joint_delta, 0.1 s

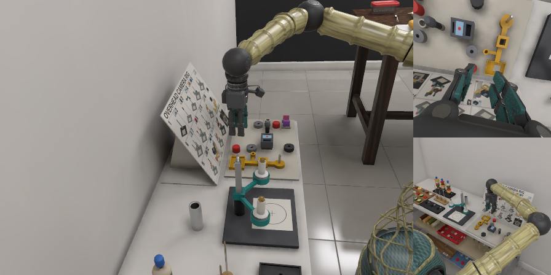R joints 106 27 80 91 103 87 -109, 789 -13 913, 1 0 -100, 14 99 0, 42. Torso joints 493. Camera 706 971 1529, 16 -82 -55, -99 -14 -8

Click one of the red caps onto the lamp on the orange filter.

R481519485499483479479500
